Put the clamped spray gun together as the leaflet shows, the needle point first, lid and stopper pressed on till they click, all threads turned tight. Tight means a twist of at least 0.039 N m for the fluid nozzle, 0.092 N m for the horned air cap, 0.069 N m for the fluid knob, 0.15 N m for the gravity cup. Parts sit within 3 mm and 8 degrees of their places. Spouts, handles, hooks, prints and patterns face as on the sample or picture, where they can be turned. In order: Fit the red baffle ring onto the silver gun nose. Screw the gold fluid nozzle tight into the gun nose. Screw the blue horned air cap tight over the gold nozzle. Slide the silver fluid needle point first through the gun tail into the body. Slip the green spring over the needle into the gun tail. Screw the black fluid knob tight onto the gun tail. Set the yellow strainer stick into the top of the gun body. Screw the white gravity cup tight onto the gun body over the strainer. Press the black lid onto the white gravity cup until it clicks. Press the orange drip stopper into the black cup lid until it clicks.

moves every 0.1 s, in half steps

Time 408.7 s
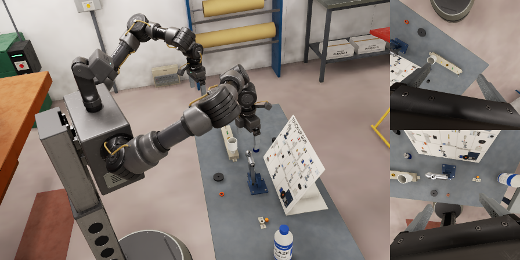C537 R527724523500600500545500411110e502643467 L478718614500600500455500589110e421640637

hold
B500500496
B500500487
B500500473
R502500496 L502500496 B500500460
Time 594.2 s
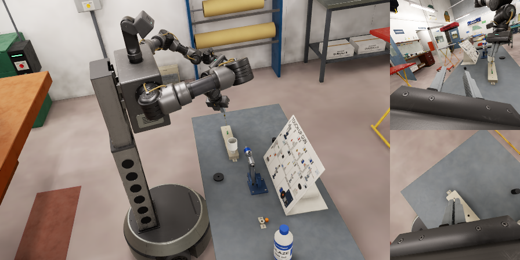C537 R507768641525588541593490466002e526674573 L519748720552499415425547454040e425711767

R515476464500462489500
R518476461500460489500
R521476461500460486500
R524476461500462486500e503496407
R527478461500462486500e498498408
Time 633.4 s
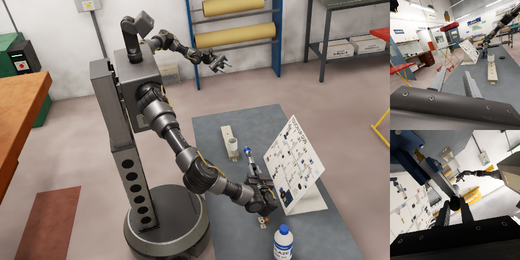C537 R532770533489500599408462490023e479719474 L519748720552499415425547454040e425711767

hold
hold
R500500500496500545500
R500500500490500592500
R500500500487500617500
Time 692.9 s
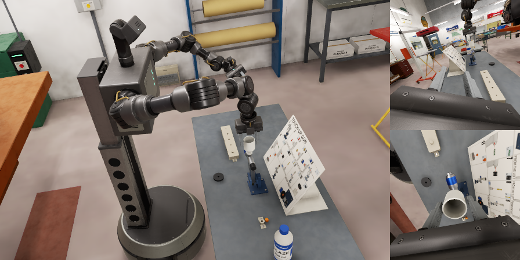C537 R530751548500600500599500517058e489656509 L536748678525499403415547478040e459711750

R500500500500382500500
R499500499500382500500e500502497
R499500499500382500500
R500500500500382500500e500506494
R500500500500382500500
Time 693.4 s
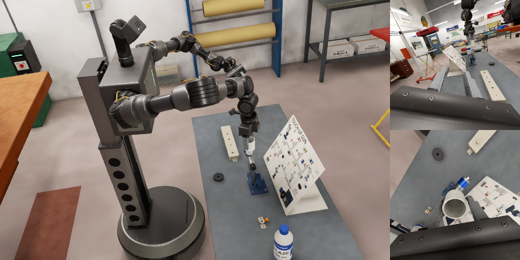C537 R530751548500600500538500592058e489656509 L536748678525499403415547478040e459711750

R500500500501380499500e500506494
R500498500501380499500
R499500499500394500500
R500498500500412500500e501504499
R500500500500442500485
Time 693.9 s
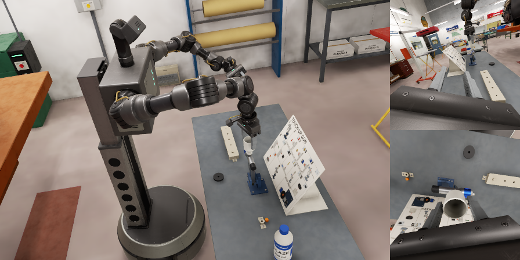C537 R530751548500600500449500586058e489655509 L536748678525499403415547478040e459711750

hold
R500500500500518500500
R500500500499568499500
R500500500500602500500
R500500500500616500493
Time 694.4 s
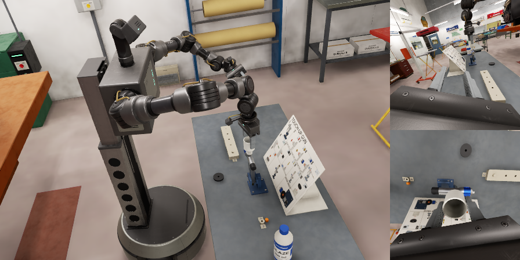C537 R530751548500600500473500596049e489659508 L536748678525499403415547478040e459711750

R500500500500618500504
R500500500500618500500
R500500500500618500500e500502500
R500500500500618500500
R500500500500618500500e500500500
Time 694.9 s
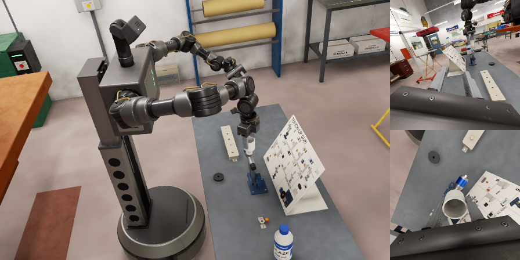C537 R530751548500600500567500574049e490662506 L536748678525499403415547478040e459711750

R500500500500618500500e499494501
R500500500500618500500
R500500500500618500500e500502500
R500500500501618501500e500498500
R500500500500618500500
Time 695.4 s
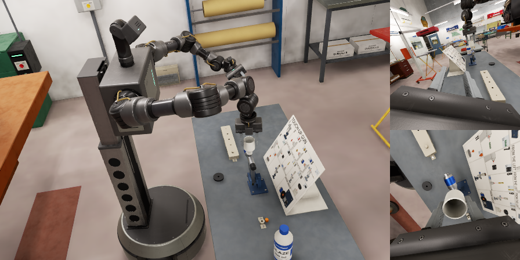C537 R530751548500600500598500483049e490662506 L536748678525499403415547478040e459711750

R500500500500618500500e500498500
R500500500501618501500e500500500
R500500500500618500500
R500500500500618500500e499496501
R500500500501608501500
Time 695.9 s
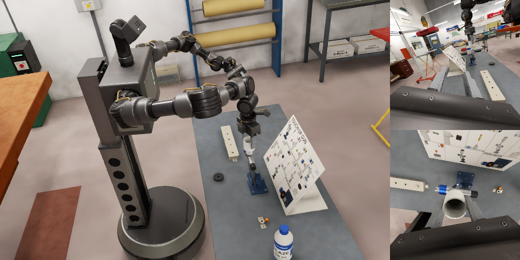C537 R530751548500600500539500408049e490663506 L536748678525499403415547478040e459711750

R500500500500590500500
R500500500500560500500
R501500499501528499500
R501500499501508499500
hold
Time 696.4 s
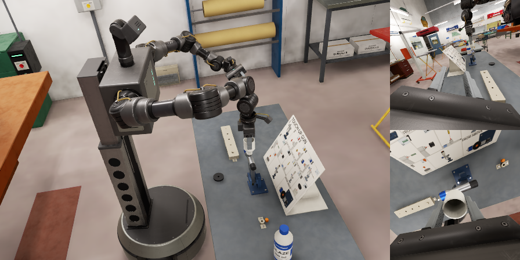C537 R530751548500600500495500400049e490664506 L536748678525499403415547477040e459711750

hold
R500500500500500500510
R500500500500500500509
hold
hold
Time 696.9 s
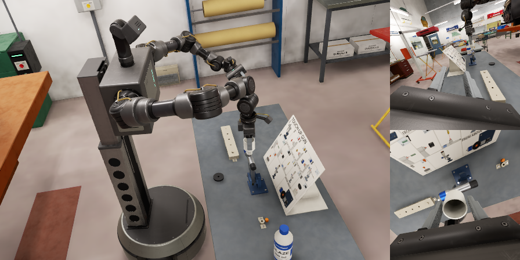C537 R530751548500600500494500400058e490664506 L536748678525499403415547478040e459711750

R500498500500492500500
R500498500500454500500e497486503
R500500500500414500500
R500500500500388500500
R500500500500382500500e495478510
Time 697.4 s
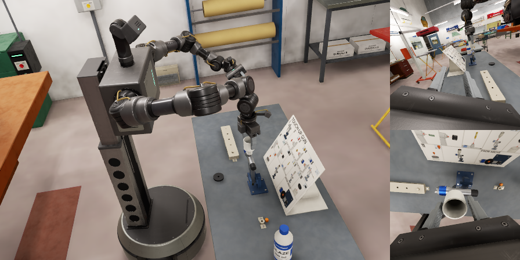C537 R530751548500600500550500414058e490661507 L536748678525499403415547478040e459711750

R500498500500380500500
R500500500500382500500
R499500501500382500500e495478510
R499500499500382500500e497486506
R500500500500382500500
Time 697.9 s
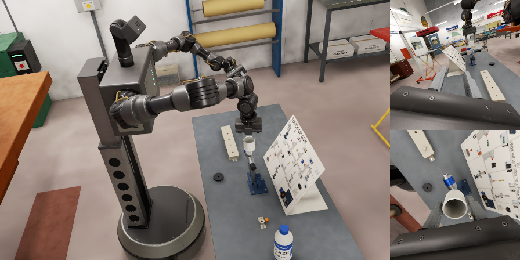C537 R530751548500600500600500497058e489656509 L536748678525499403415547478040e459711750

R500500500500382500500e500498500
R500500500500382500500e500504497
R499500499500384500500
R501500499500382500500e500502497
R500498500500382500500
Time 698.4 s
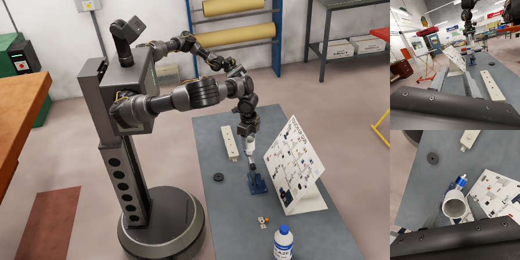C537 R530751548500600500555500583058e489656509 L536748678525499403415547478040e459711750

R500500500500382500500e500502497
R500500500500382500500
R499500499500382500500e499500499
R500498500501386499500e499502496
R500500500501402499500
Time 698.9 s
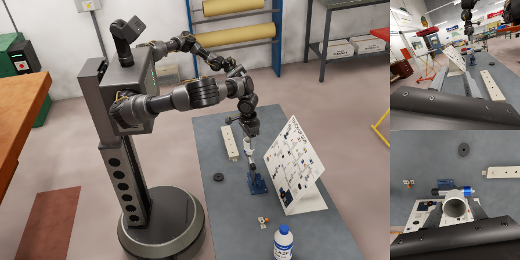C537 R530751548500600500461500592058e489656509 L536748678525499403415547478040e459711750

R500500500500424500485
R500500500500458500500
R500500500500492500500
R500500500500544500500
R500500500500588500500
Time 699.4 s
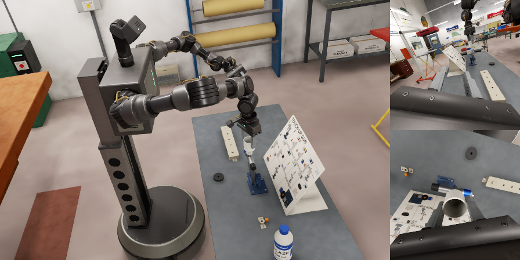C537 R530751548500600500454500589049e489656509 L536748678525499403415547478040e459711750

R500500500500614500494
R500500500500620500500
R500500500500618500500
R500500500500618500500e503518492
R500500500500618500500
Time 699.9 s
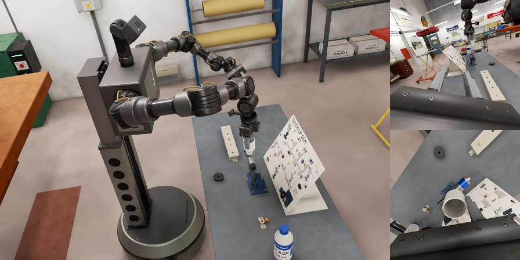C537 R530751548500600500550500586049e490661506 L536748678525499403415547478040e459711750

R500500500500618500500e500504497
R500500500500618500500e500500500
R500500500500618500500e500500500
R500500500500618500500e499496501
R500500500500618500500
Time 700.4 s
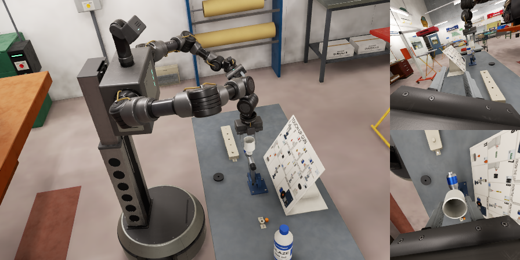C537 R530751548500600500600500503049e490662506 L536748678525499403415547478040e459711750

R500500500500618500500e500498500
R500500500501618501500e500498500
R501500501500618500500
R501500501500616500500e500500500
R501500501501618501500e499498499
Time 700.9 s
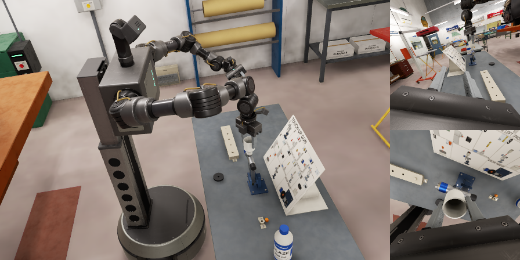C537 R530752548500600500556500417049e490663506 L536748678525499403415547478040e459711750

R501500501500614500500
R501500501501598499500
R501500499501574499500
R501500499501544499500
hold
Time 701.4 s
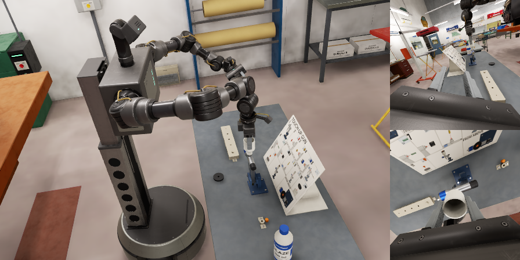C537 R530752548500600500495500400049e491665505 L536748678525499403415547478040e459711750

hold
hold
R503500500500500500510
R503500500500500500509
hold
hold
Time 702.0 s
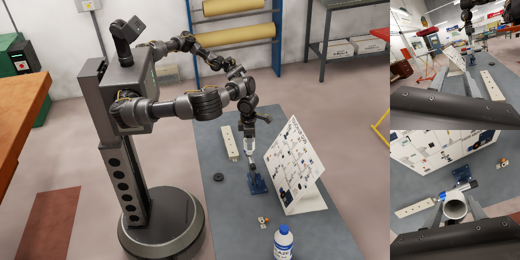C537 R530752548500600500494500400058e491665505 L536748678525499403415547478040e459711750

hold
hold
R497500500500476500500e497490500
R497500500500432500500
R500500500500398500500
